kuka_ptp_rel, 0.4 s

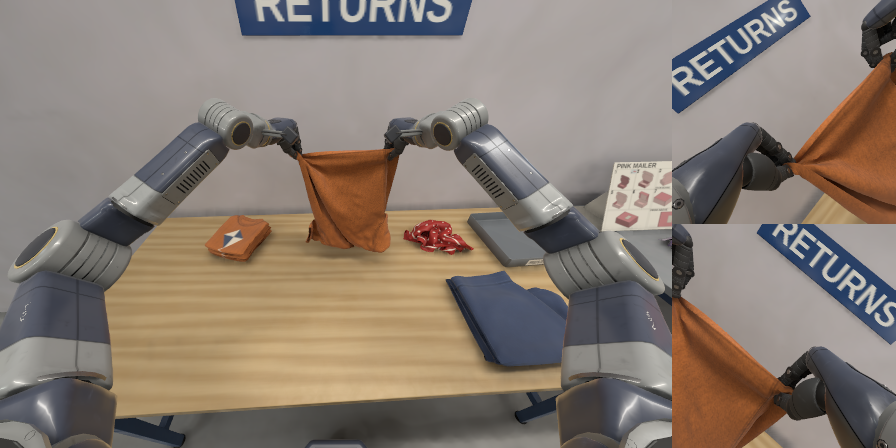R joints 32 89 -60 72 55 -57 23, 715 -148 1254, 45 12 -88, 85 23 47, 0, tips 14 38 124, 24 48 125, 6 49 125, -10 43 56, -22 42 51. L joints 30 92 -64 69 61 -53 20, 717 111 1252, 44 -16 -88, -83 31 -47, 0, tips 15 -42 125, 24 -50 126, 6 -47 126, -10 -43 56, -22 -42 51. Torso joints 634. Base. Head 0 40. Camera 120 0 1505, 76 0 -65, 0 -100 0

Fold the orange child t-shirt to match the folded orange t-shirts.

R: PTP_REL {A1 0.02, A2 0.00, A3 0.01, A4 0.05, A5 -0.01, A6 -0.02, A7 0.02}
L: PTP_REL {A1 0.02, A2 0.01, A3 0.01, A4 0.05, A5 -0.01, A6 -0.02, A7 0.03}
